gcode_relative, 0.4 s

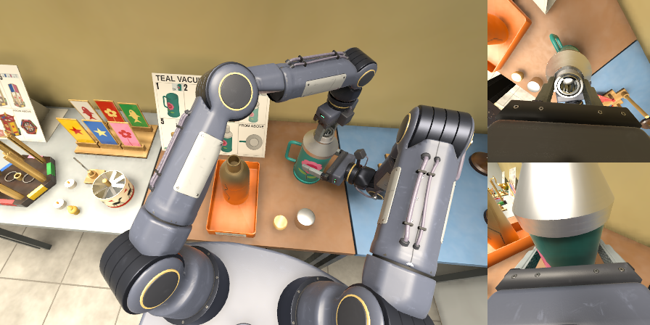R 540 -126 105, 45 85 -27, 88 -47 0, 103. L 541 -125 240, 0 0 -100, 75 -66 0, 53. Base. Head 13 58. Camera 41 14 799, 52 12 -85, 22 -97 0

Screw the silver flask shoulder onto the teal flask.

T1 G91 G1 X0.0 Y0.0 Z0.0 A0.0 B0.0 C0.0 S93.5
T2 G91 G1 X-0.4 Y0.1 Z-0.8 A-0.1 B0.1 C-46.9 S42.9
